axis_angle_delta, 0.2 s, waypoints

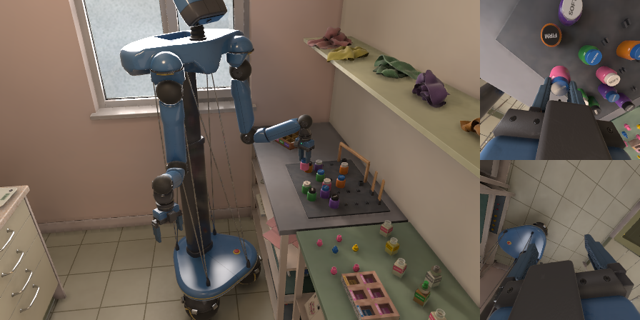R 336 -470 992, 5 -5 -100, 0 -100 5, 94. L 391 388 991, 6 3 -100, 100 -7 6, 35. Base. Camera 1309 -1026 1947, -61 61 -50, 71 70 -2

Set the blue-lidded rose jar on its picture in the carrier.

right position: 0.0 0.0 0.0
left position: -2.1 2.0 1.5; rotation: 0.13 -0.28 0.95 9.5; gripper: 0.0
base: 0.0 0.0 0.0
